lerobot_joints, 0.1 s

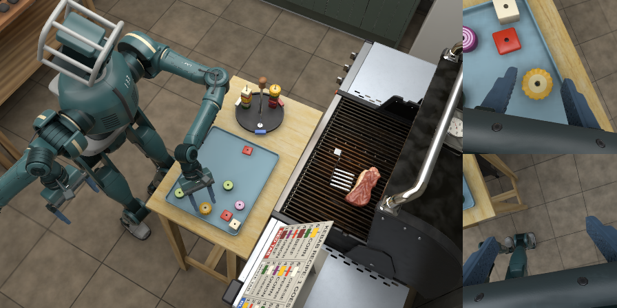R joints 156 82 -105 121 -66 114 -137, 303 -361 285, 29 -1 -96, 0 -100 1, 110. L joints 91 10 -94 89 -118 65 57, 538 -88 56, 50 -28 -82, -49 -87 0, 56. Torso joints 412. Base. Camera 943 -515 1453, -27 40 -87, 83 56 0
{"right_j1.pos": 155.7, "right_j2.pos": 81.7, "right_j3.pos": -105.3, "right_j4.pos": 121.1, "right_j5.pos": -66.4, "right_j6.pos": 114.4, "right_j7.pos": -136.8, "right_grip.pos": 100, "left_j1.pos": 90.9, "left_j2.pos": 9.6, "left_j3.pos": -93.9, "left_j4.pos": 88.9, "left_j5.pos": -117.9, "left_j6.pos": 65.1, "left_j7.pos": 57.3, "left_grip.pos": 51, "t1.pos": 412.4, "forward.pos": 0.0, "left.pos": 0.0, "turn_left.pos": 0.0}

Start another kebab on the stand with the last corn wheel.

{"right_j1.pos": 155.7, "right_j2.pos": 81.8, "right_j3.pos": -105.3, "right_j4.pos": 121.1, "right_j5.pos": -66.3, "right_j6.pos": 114.4, "right_j7.pos": -136.8, "right_grip.pos": 100, "left_j1.pos": 90.8, "left_j2.pos": 9.4, "left_j3.pos": -93.9, "left_j4.pos": 88.1, "left_j5.pos": -117.5, "left_j6.pos": 64.7, "left_j7.pos": 56.3, "left_grip.pos": 51, "t1.pos": 412.4, "forward.pos": 0.1, "left.pos": 0.0, "turn_left.pos": 0.0}
